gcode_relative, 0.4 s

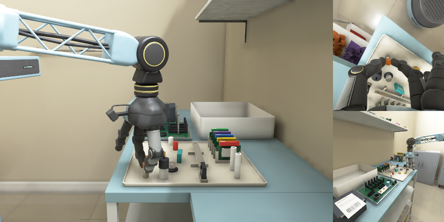R 696 -188 48, -3 4 -100, -60 80 5, 10, tips 0 -18 175, 30 116 164, 0 15 178, -30 114 165. Camera 830 -856 321, -12 97 -20, 99 12 0

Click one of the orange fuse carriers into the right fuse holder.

G91 G1 X-6.2 Y35.7 Z31.9 A0.0 B0.0 C0.0 S0.0
M100 (index) 0.0 -9.6 6.2
M100 (ring) 0.0 -10.0 6.0
